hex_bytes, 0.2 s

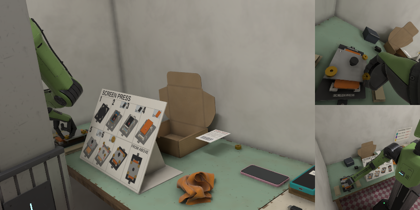R -468 479 1402, 3 100 2, 96 -3 27, 18, tips 13 31 124, 24 64 125, 6 63 124, -10 42 57. Base. Camera 528, -3 26 97, 99 10 0

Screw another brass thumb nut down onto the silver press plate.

7FD8047FF8917F43E2D477CE77E81880B8307F87FF8128058007F9817800800800
